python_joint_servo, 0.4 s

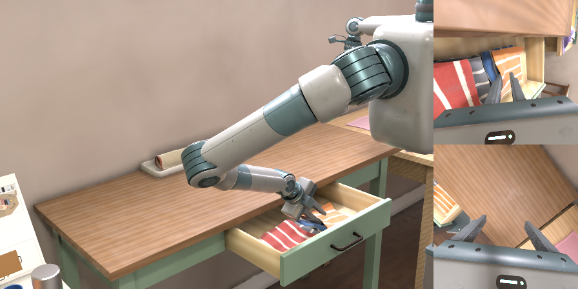R joints 91 62 -94 80 99 -79 -22, 658 -487 1088, 9 17 -98, 64 -77 -8, 110. L joints 53 35 -110 110 44 -22 90, 383 -26 797, -1 -71 -70, -1 -70 71, 22. Torso joints 846. Base. Camera -589 1182 1622, 73 -59 -34, -64 -77 -4
right.servo_j([1.583, 1.079, -1.636, 1.392, 1.722, -1.380, -0.388])
right.gripper.move(0.110)
left.servo_j([0.933, 0.609, -1.912, 1.918, 0.777, -0.382, 1.562])
left.gripper.move(0.022)
torso.move(0.846)
base.move(0.000, 0.000, 0.000)

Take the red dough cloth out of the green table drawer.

left.servo_j([0.964, 0.658, -1.927, 1.967, 0.797, -0.380, 1.550])
left.gripper.move(0.025)
